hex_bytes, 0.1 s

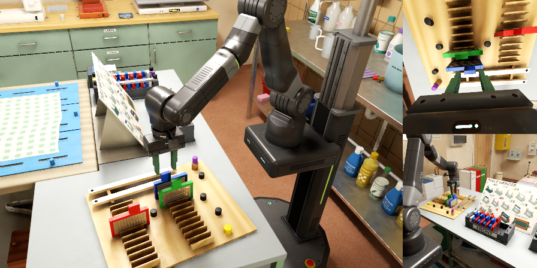R -91 664 779, 0 100 0, -89 0 -46, 42. Base. Camera 1630, 2 57 82, 100 -3 0

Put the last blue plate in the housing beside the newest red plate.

7FC7FE8308008008009DD800800800
